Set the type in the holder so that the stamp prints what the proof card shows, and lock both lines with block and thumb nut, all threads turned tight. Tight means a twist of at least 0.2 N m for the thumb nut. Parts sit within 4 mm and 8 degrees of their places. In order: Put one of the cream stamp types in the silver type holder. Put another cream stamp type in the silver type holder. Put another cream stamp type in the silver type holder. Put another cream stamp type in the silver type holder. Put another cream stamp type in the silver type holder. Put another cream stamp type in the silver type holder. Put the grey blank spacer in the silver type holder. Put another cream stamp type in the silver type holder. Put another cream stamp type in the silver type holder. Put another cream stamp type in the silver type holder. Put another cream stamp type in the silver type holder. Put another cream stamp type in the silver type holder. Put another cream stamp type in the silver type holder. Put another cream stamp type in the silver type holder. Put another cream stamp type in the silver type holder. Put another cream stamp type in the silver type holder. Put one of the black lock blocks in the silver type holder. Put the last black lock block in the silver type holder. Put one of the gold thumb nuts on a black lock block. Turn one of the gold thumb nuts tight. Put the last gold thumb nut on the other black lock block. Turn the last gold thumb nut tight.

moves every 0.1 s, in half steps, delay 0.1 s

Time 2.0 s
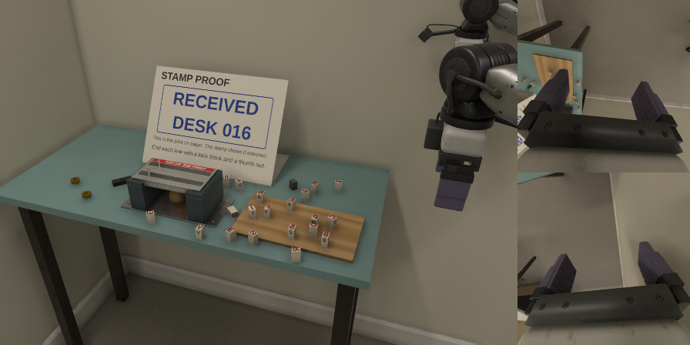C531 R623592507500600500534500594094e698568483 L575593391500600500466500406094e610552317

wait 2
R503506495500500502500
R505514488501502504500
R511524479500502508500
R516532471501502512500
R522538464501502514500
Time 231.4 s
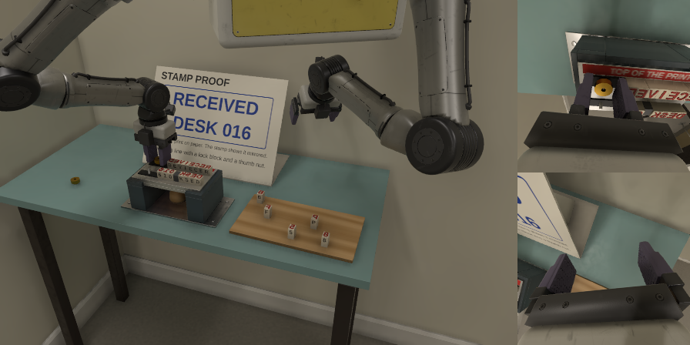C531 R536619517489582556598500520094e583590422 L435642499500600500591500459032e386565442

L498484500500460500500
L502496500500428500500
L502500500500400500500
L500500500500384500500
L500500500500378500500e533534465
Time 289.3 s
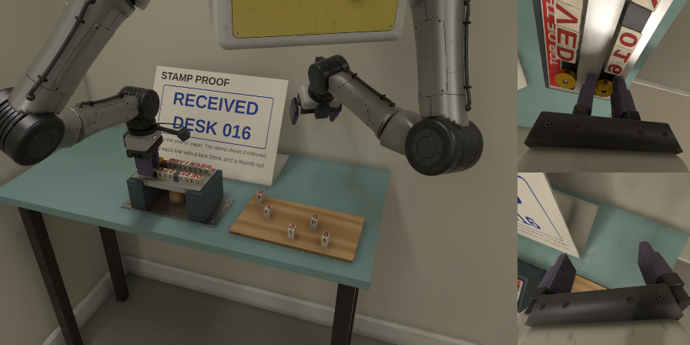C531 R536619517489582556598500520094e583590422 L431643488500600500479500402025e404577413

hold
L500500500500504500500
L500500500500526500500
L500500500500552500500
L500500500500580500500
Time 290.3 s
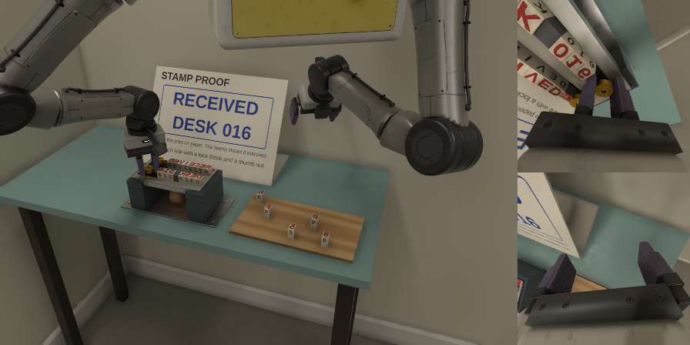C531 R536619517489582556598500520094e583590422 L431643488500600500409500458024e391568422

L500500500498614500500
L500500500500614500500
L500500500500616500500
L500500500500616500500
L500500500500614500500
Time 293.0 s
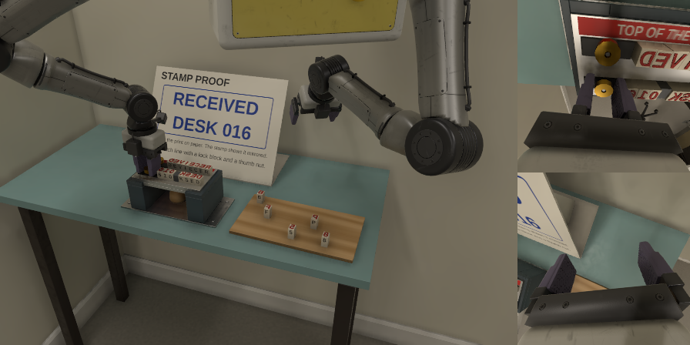C531 R536619517489582556598500520094e583590422 L431643488500600500591500458032e376550449

L500484500
L500470500500496500500
L500476500500474500500
L498490500500448500500
L500500500500420500500
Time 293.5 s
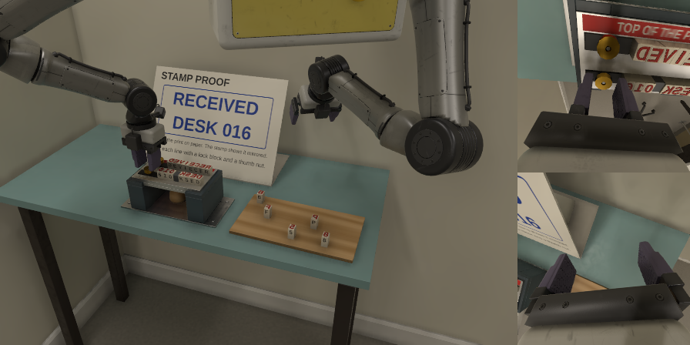C531 R536619517489582556598500520094e583590422 L431639488500600500592500460032e375548448

L500500500500398500500
L500500500500388500500
L500500500500386500500
L500500500500384500500
L500500500500384500500
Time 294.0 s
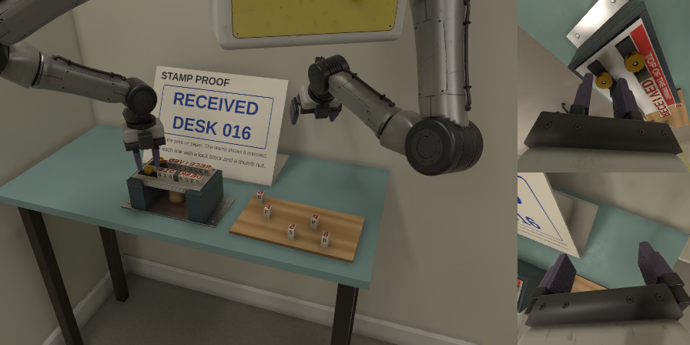C531 R536619517489582556598500520094e583590422 L431639488500600500588500548032e376550444

L500500500500386500500
L500500500500386500500
L500500500500384500500
L500500500500386500500
L500500500500386500500
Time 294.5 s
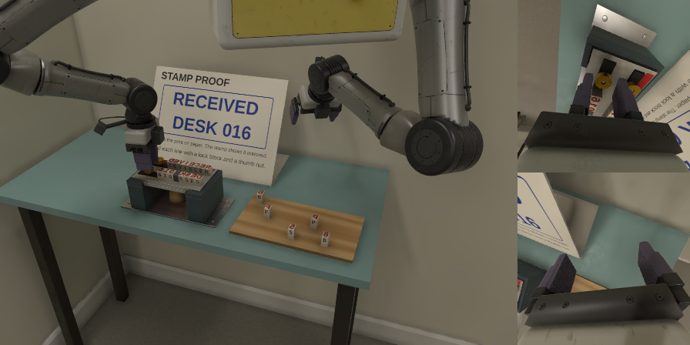C531 R536619517489582556598500520094e583590422 L431639488500600500505500600032e378553439

L500500500500384500500
L500502500500386500500
L502502500500386500500e513516482
L502500500500384500500
L500498500500384500500
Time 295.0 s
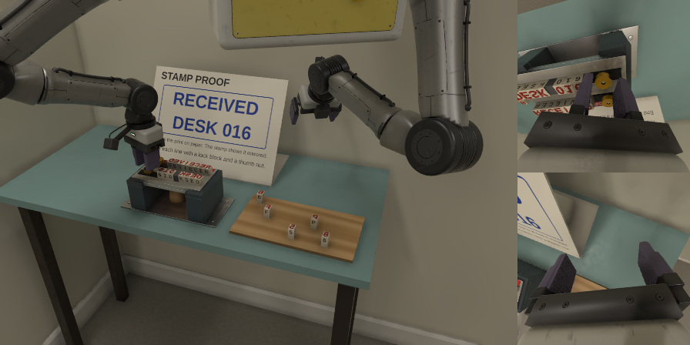C531 R536619517489582556598500520094e583590422 L431639488500600500418500557032e381558433

L500500500500386500500
L500500500500386500500
L500500500500386500500
L500500500500384500500
L500502500500384500500
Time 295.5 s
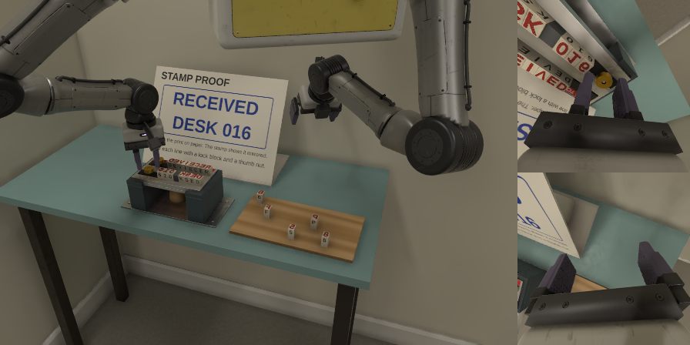C531 R536619517489582556598500520094e583590422 L431639488500600500409500460032e386563426

L500502500500388500500
L500500500500406500500
L500502500500430500500
L500516500500460502500
L500530500500484502482
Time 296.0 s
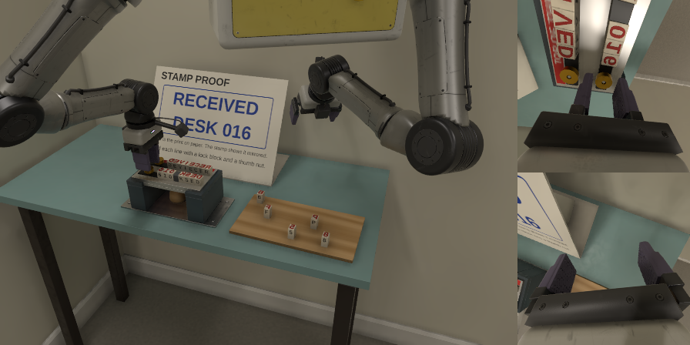C531 R536619517489582556598500520094e583590422 L431639488500600500473500404032e396571417

L502524500500498500500
hold
hold
hold
L500500500
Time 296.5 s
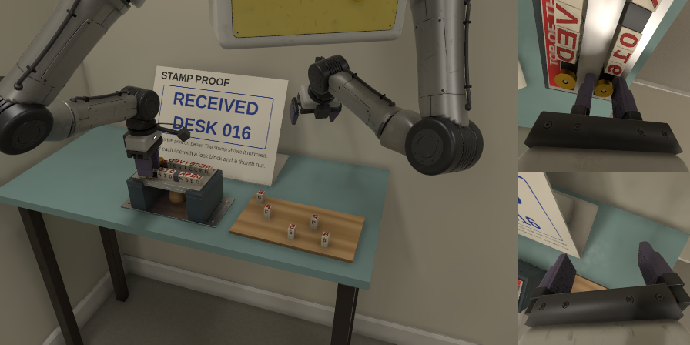C531 R536619517489582556598500520094e583590422 L431643488500600500480500402026e399574416

L500500500500502500500
L500500500500508500500
L500500500500516500500
L500500500500520500500
L500500500500522500500
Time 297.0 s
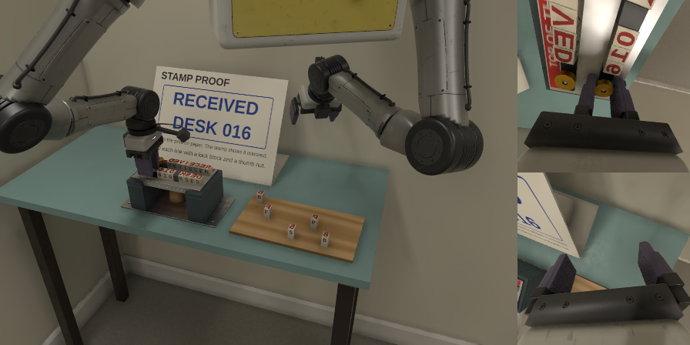C531 R536619517489582556598500520094e583590422 L431643488500600500474500403025e398573417

L500500500500522500500
L500500500500522500500
L500500500500528500500
L500500500500534500500
L500500500500538500500e478484518
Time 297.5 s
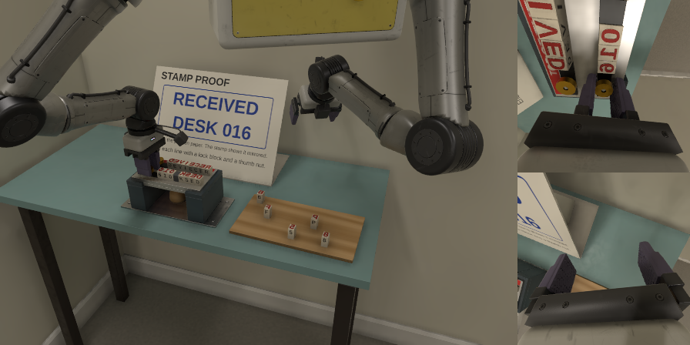C531 R536619517489582556598500520094e583590422 L431643488500600500455500411025e395571419

L500500500500538500500
L500500500500538500500
L500500500500538500500
L500500500500538500500
L500500500500538500500
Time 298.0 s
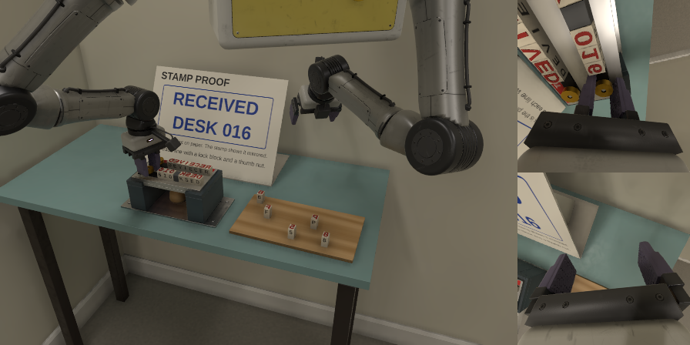C531 R536619517489582556598500520094e583590422 L431643488500600500428500431025e391568423

L500500500500488500500
hold
hold
hold
hold
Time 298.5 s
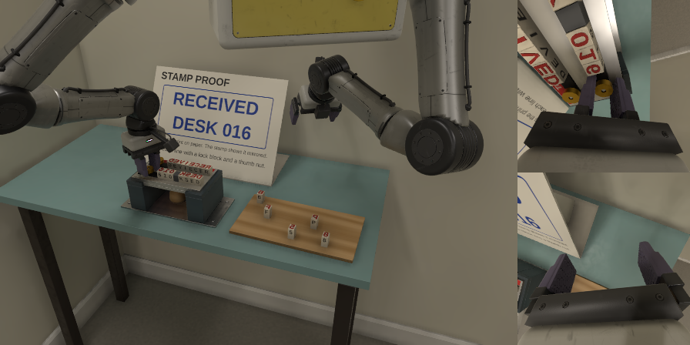C531 R536619517489582556598500520094e583590422 L431643488500600500427500432025e391568423

L500498500500526500500
L500498500500556500500
L500498502500586500500
L500498502500606500500
L500498502500618500500
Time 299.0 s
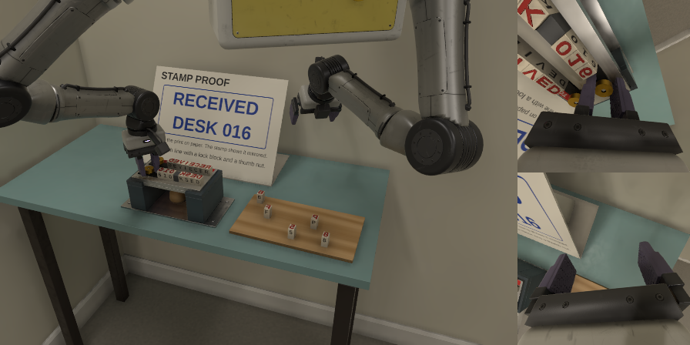C531 R536619517489582556598500520094e583590422 L431643488500600500408500461025e388565426

L500498502500620500500
L500498502500620500500
L500498502500620500500
L500498502500622500500
L500498502500622500500
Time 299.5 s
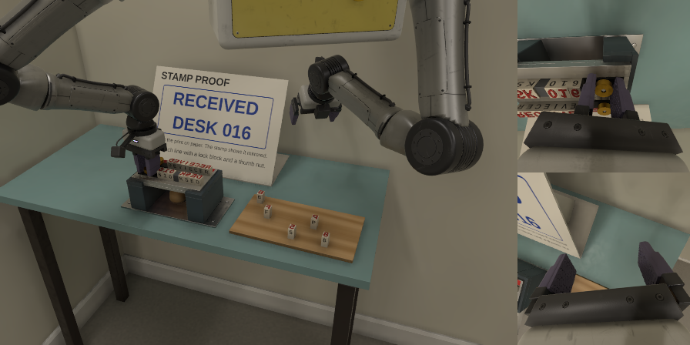C531 R536619517489582556598500520094e583590422 L431643488500600500421500561025e382559434

L500498502500620500500
L500498502500620500500
L500498502500620500500
L500498502500620500500
L500498500500622500500
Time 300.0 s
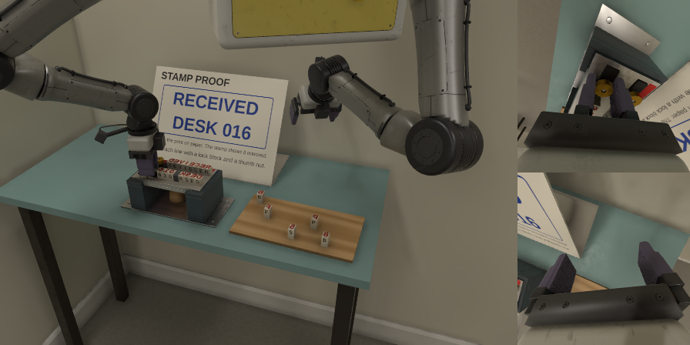C531 R536619517489582556598500520094e583590422 L431643488500600500505500600025e379555441

L500498500500622500500
L500498502500622500500
L500498502500616500500
L500498500500590500500
L500500500500464500500
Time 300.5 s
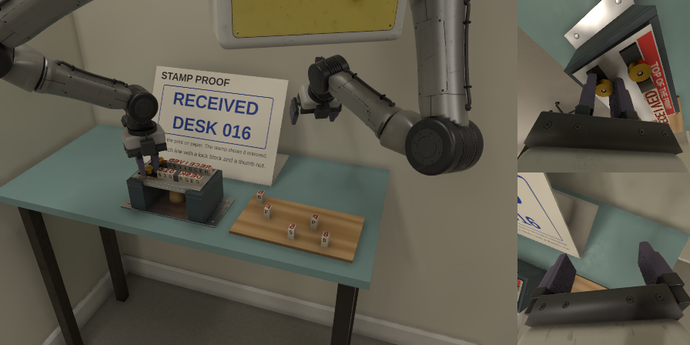C531 R536619517489582556598500520094e583590422 L431643488500600500593500536024e377551446

hold
hold
hold
hold
L502500500500514500500
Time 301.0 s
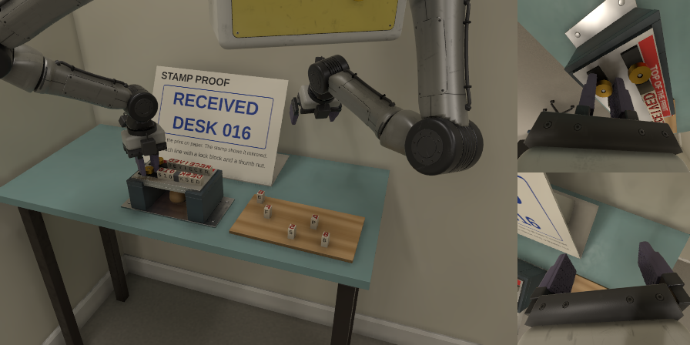C531 R536619517489582556598500520094e583590422 L431643488500600500587500550023e377552446

L502500500500530500500
L502500500500548500500
L502500500500562500500
L502500500500568500500
L502500502500568500500
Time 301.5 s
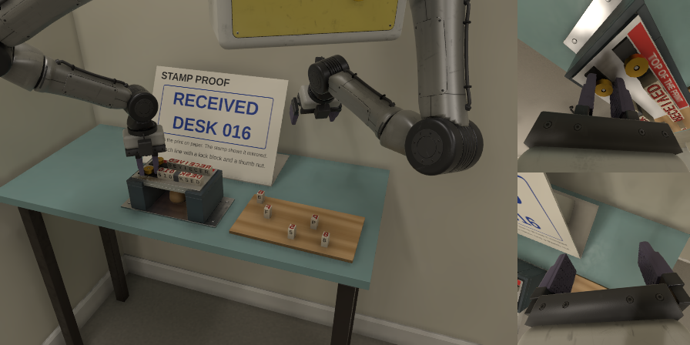C531 R536619517489582556598500520094e583590422 L431643487500600500597500523025e377551447

L502500502500566500500
L502500502500564498500
L502500500500554498500
L502500500500540500500
L500500498500524500500
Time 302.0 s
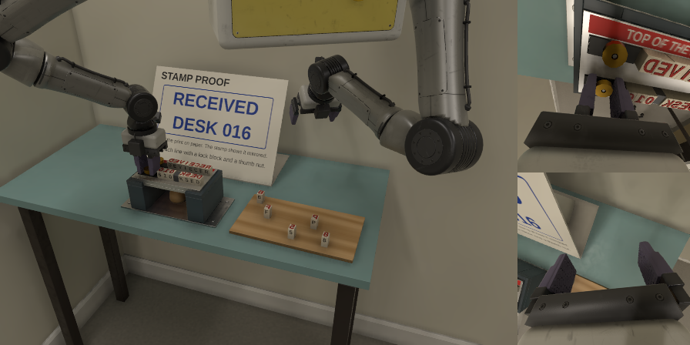C531 R536619517489582556598500520094e583590422 L431643488500600500596500472024e376549450

L500500500500512500500
hold
hold
L500500500500502500510
L500500500500502500508
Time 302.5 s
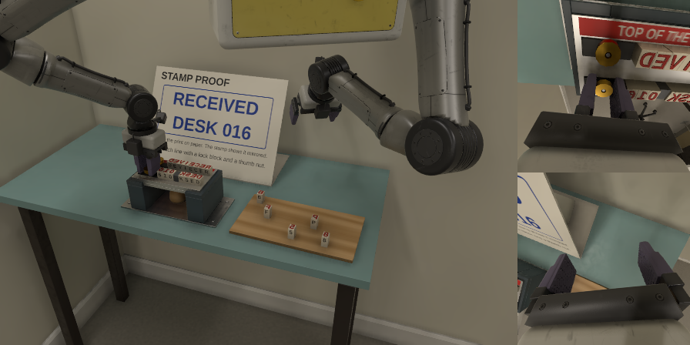C531 R536619517489582556598500520094e583590422 L431643488500600500591500459024e376549451

hold
hold
L500492500
L500482500
L492474503
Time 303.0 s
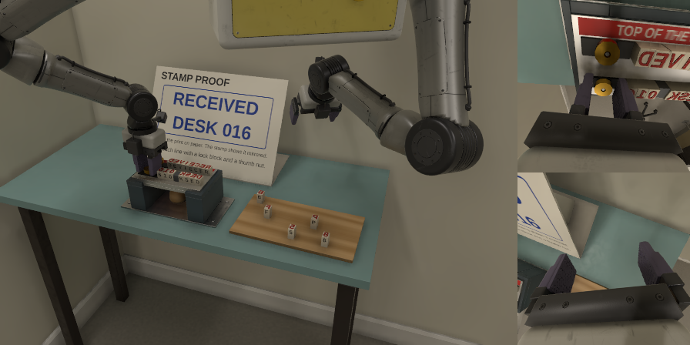C531 R536619517489582556598500520094e583590422 L431642488500600500591500458032e376549450

L479470507
L454458515
L425436526
L400420536
L387416540
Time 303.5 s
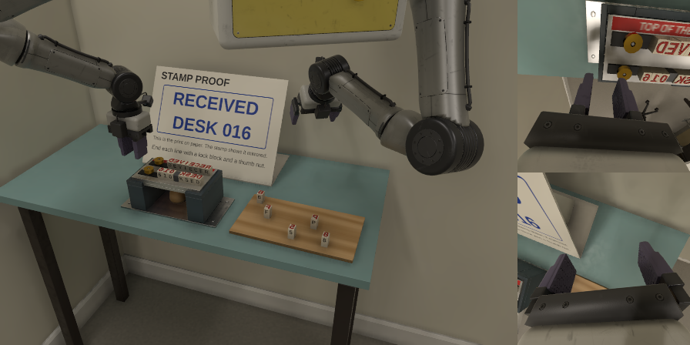C531 R536619517489582556598500520094e583590422 L423632491500600500591500458032e372539447

L404436533
L442466519
L475490510
L487498506
L485498506
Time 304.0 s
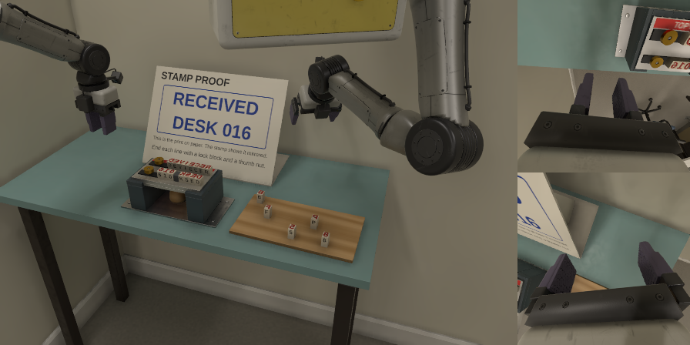C531 R536619517489582556598500520094e583590422 L403619497500600500591500458032e368525441

L483496505
L483496505
L483498505
L485498506
L485496506
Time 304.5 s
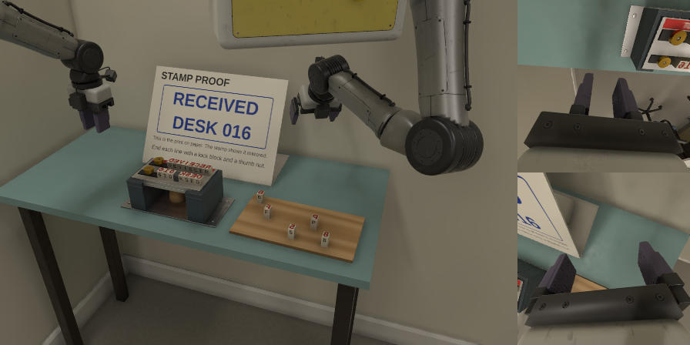C531 R536619517489582556598500520094e583590422 L399618499500600500591500458032e368524440

L487496508e498486510
L485498506e495474519
L483496507e495470523
L483498505e495470523
L483500505e496468527
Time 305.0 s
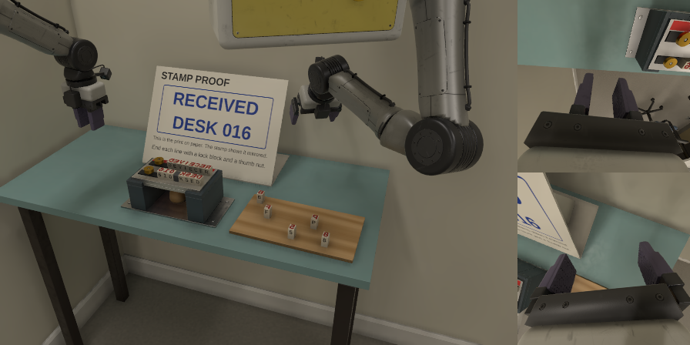C531 R536619517489582556598500520094e583590422 L395617500500600500591500458032e367520443

L483500507e499472531
L483498505e498470527
L488500502e501484518
Le499492508
hold
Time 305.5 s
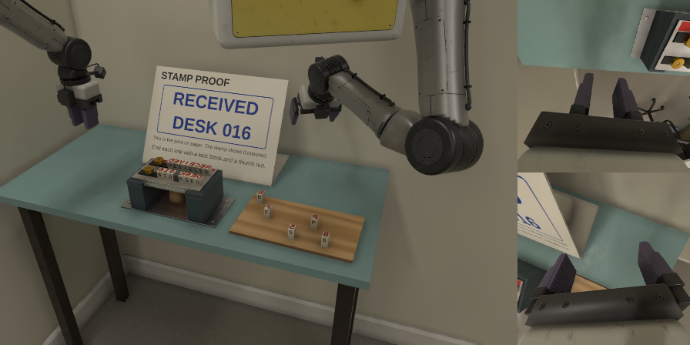C531 R536619517489582556598500520094e583590422 L391617502500600500591500458032e367513449

hold
hold
hold
hold
hold
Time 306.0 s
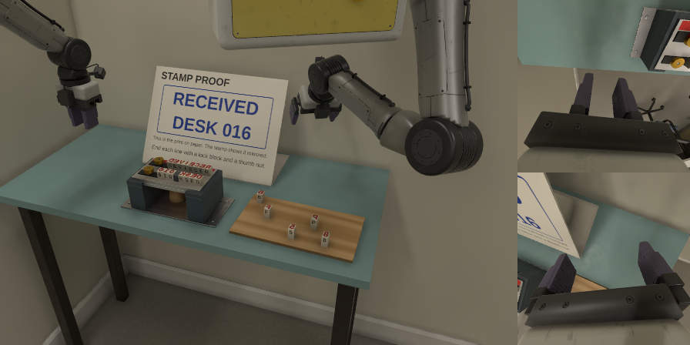C531 R536619517489582556598500520094e583590422 L391617502500600500591500458032e367513450

hold
hold
hold
hold
hold
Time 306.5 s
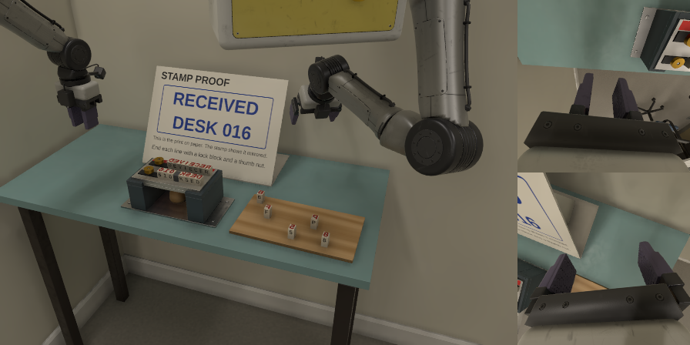C531 R536619517489582556598500520094e583590422 L391617502500600500591500458032e367513450

done
